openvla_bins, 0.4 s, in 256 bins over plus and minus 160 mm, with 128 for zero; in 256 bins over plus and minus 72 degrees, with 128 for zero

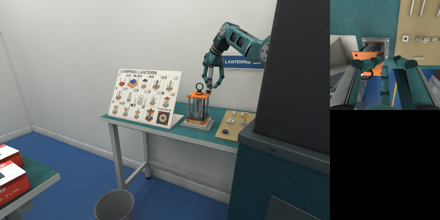R 229 -120 801, 3 94 34, 56 27 -78, 16, tips 0 -17 152, 14 8 152, -14 8 152. Base. Camera 370, -2 -94 -35

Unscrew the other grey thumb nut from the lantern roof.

121 131 134 128 133 130 29 128 128 128 128 128 128 128 128 128 128 128 128
